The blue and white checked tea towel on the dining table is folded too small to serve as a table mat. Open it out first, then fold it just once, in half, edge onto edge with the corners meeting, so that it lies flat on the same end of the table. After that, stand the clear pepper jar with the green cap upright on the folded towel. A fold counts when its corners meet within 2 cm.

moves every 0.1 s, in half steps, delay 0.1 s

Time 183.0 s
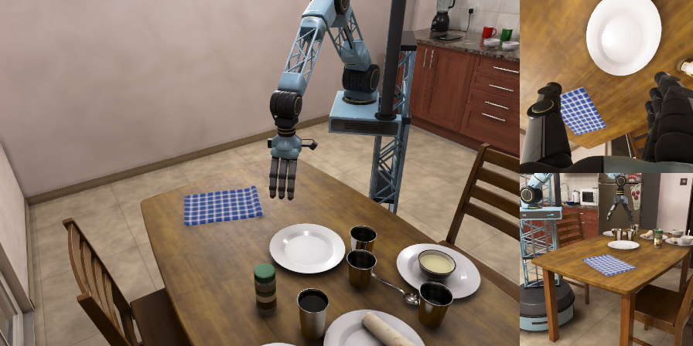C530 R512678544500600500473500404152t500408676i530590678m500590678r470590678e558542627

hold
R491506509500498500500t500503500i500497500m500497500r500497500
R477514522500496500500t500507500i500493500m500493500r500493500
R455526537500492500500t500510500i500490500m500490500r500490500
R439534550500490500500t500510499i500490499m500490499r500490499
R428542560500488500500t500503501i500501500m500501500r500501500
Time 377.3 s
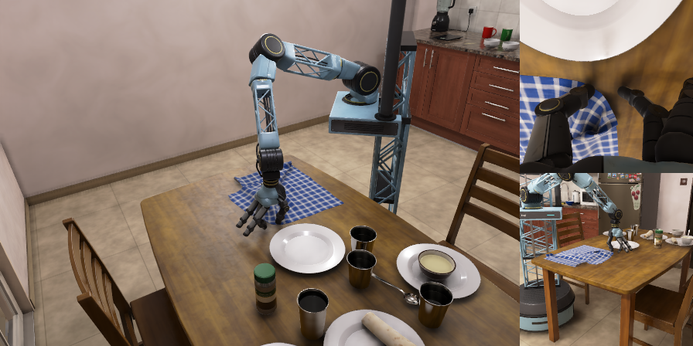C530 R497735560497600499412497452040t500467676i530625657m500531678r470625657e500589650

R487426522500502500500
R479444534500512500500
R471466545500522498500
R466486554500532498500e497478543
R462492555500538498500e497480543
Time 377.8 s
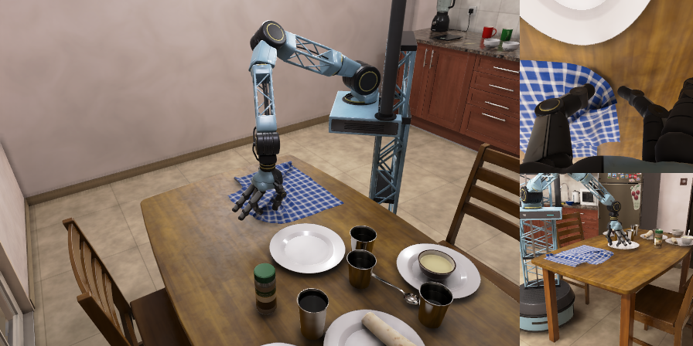C530 R492722567497600499408497461040t500467676i530625657m500531678r470625657e501579660

R464494554500540498500e500480536
R464494554500540498500e501480534
R464494554500540500500e501480534
R464496554500540500500
R464496552500540500500
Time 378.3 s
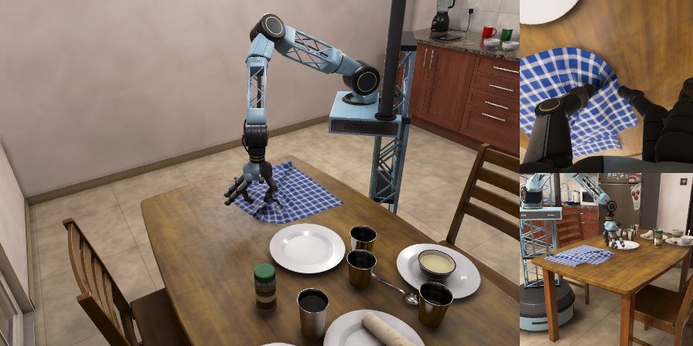C530 R483720581498600499400498495040t500467676i530625657m500531678r470625657e501574669

R464498554500540498500
R466500556500540498500
R464502554500540498500
R464504554500540500500e500492526
R464508552500540500500e498496527
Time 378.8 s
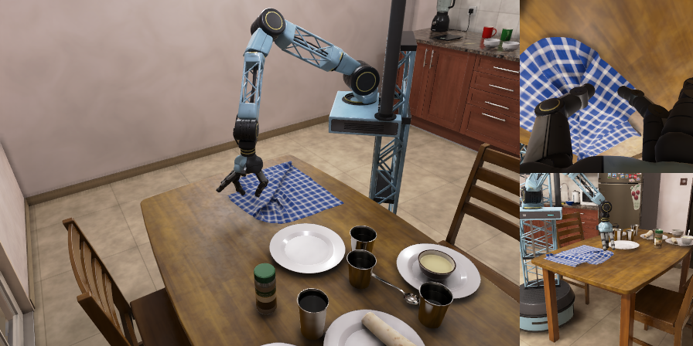C530 R474720595499600499405499530040t500467676i530625657m500531678r470625657e501571676

R466512554500540500500
R466514552500538498500
R466514552500538498500
R464514554500540500500
R465512550500538500500
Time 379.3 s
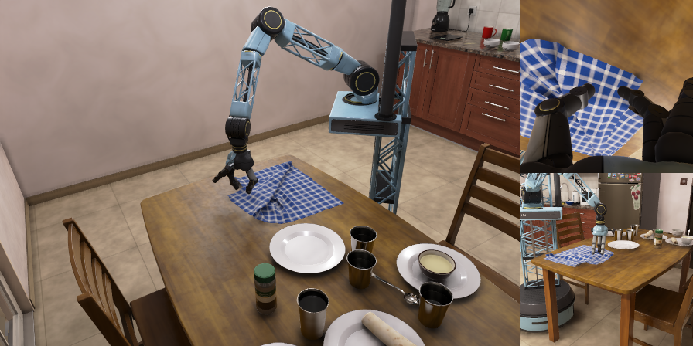C530 R465724608500600499421500561040t500467676i530625657m500531678r470625657e501570681

R469510545500534500500e495504519
R475508536500528500500e495504519
R482506527500520500500
R492504513500510500500
hold
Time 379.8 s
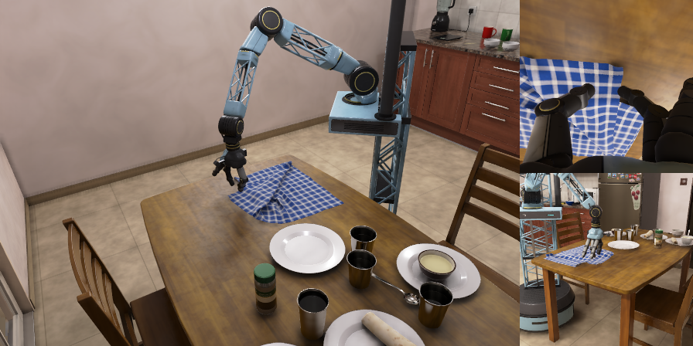C530 R459726618500600499438500579040t500467676i530625657m500531678r470625657e500571685

hold
hold
R495504493505502493500
R490512487510502486500
R487520480515504479500
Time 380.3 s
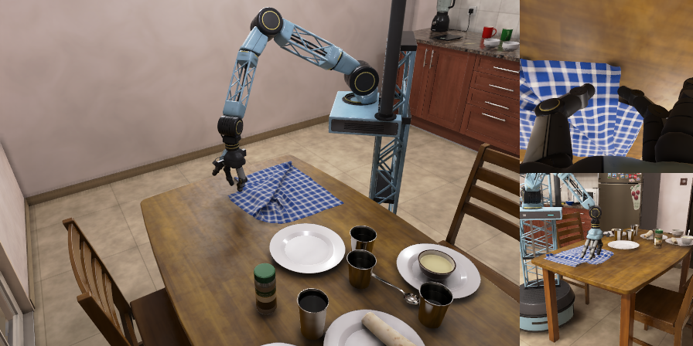C530 R458727617502600501439500580040t500467676i530625657m500531678r470625657e498575684

R486522478518504475500
R487522480517504477500
R489524483513502482500
R495526491506502489500
R497528494
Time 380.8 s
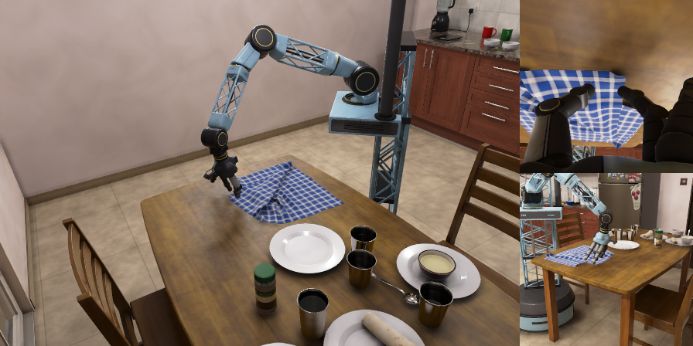C530 R455732613521597514442501581040t500467676i530625657m500531678r470625657e492591676

R498528498500500500500
R498524500
R500514500
hold
hold
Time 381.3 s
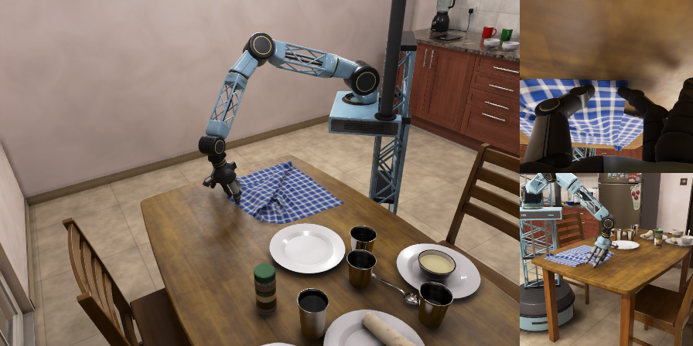C530 R455738612521597514442501581040t500467676i530625657m500530678r470625657e491594674

hold
R502502498t500502500m500498500
R503502495t500506500m500495500
R505502495e498504500
R505502495t500505500m500495500e498504500
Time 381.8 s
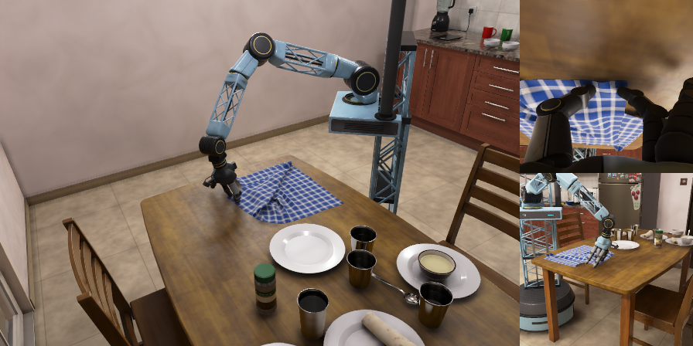C530 R456738612521597514442501581033t500471676i530625657m500527678r470625657e491594674

R503502495t500505500m500495500e498504500
R503502495t500505500m500495500e499504496
R505502495t500505500m500495500e499504496
R505502495t500505500m500495500
R503502495t500505500m500495500
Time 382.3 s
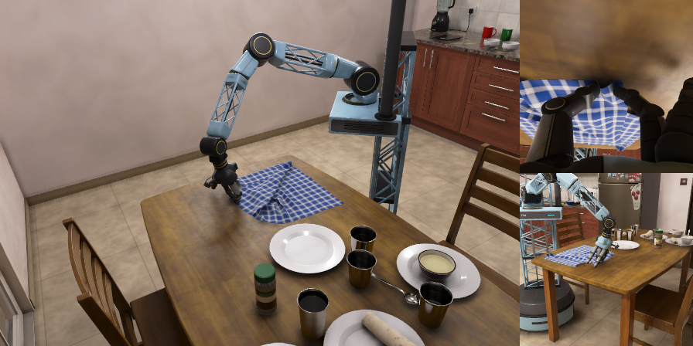C530 R457738610521597514442501581019t500478676i530625657m500521678r470625657e491594673

R503502495t500505500m500495500
R503502495t500505500m500495500
R505502495t500505500m500495500
R505504495t500505500m500494500
R503504495t500505500m500494500
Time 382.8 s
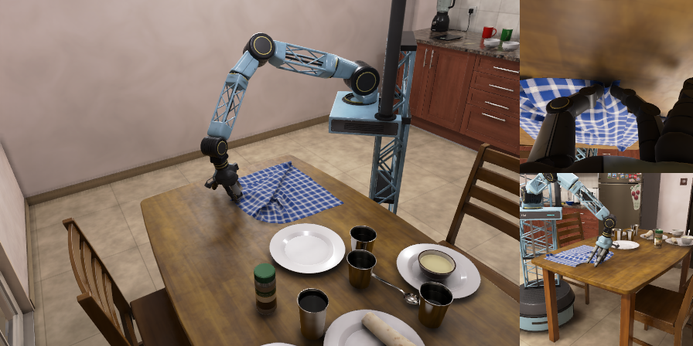C530 R458738609521597514442501581007t500484676i530625657m500515678r470625657e491594672

Rt500505500m500494500
Rt500505500m500494500
Rt500505500m500494499
R500502502t500506500m500493499
R505492503t500504498i500499501m500492497r500499501
R509478509t500510495i500495504m500483492r500496503
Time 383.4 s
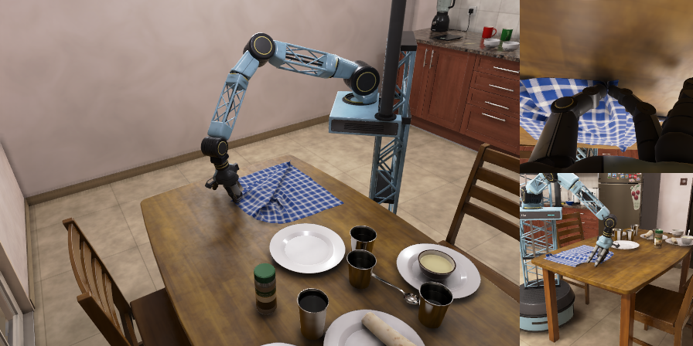C530 R458737608521597514442501581000t500488677i530625657m500512680r470625657e491593672

R519466515t500515493i500493506m500476489r500492507
R525462520t500511496i500493506m500483493r500493506
R523468519t500509496i500492506m500485494r500492506
R519476515i500492506r500492506e507476517
R510486511i500492506r500492506
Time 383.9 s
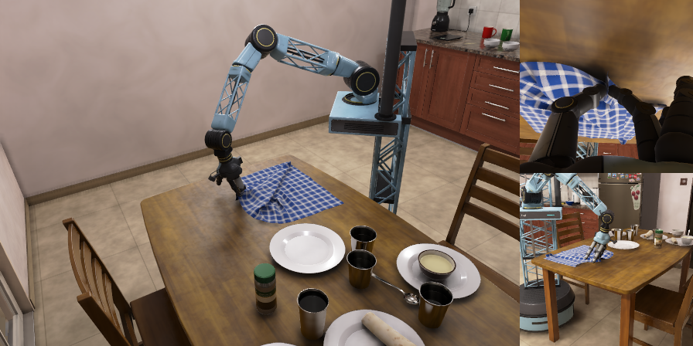C530 R463730612521597514442501581000t500488677i530615665m500511679r470615665e494584676

Ri500492505r500492505
Ri500492505
Ri500493504r500497502
Ri500493504r500495503
hold
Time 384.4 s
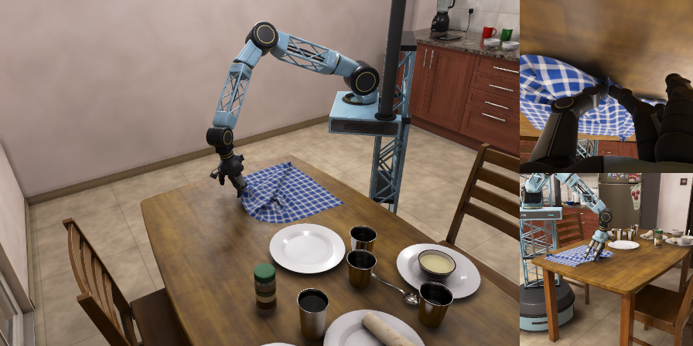C530 R463729613521597514442501581000t500488677i530604672m500511679r470606671e494584677

R502500500i500495502r500498501e504494489
Rr500499500e513482470
Ri500497501r500499500e521474454
Ri500496501r500497501e525472450
Rr500496502e525476450
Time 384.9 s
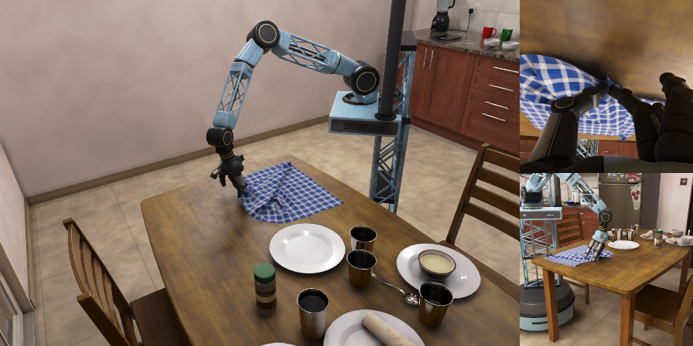C530 R464729613521597514442501581000t500488677i530597675m500511679r470601674e498580670

Ri500498501r500496502e526478449
Rr500496502e526480449
Re526482449
Rr500498501e525484452
Rr500498500e525488452
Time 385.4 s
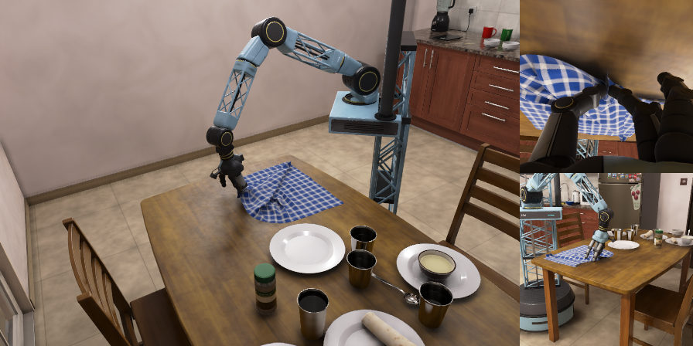C530 R464729613521597514442501581000t500488677i530594676m500511679r470596676e504575658

Re527490451
Re527492451
R502500500e527494451
Re527496451
R502500500502500500500e527498451
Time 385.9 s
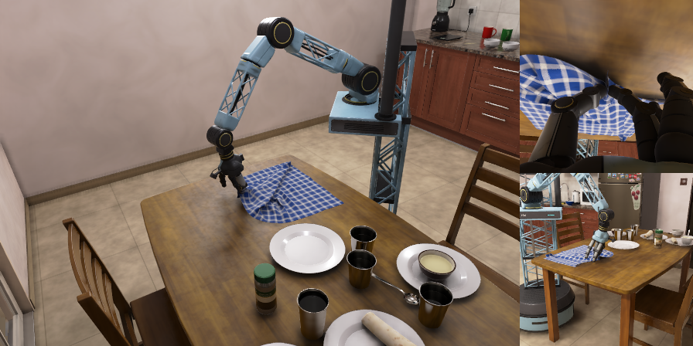C530 R464729613521597514442501581000t500488677i530594676m500511679r470594676e511573646

Re527498453
Re527500453
Re529502451
Re529504451
Re529506453
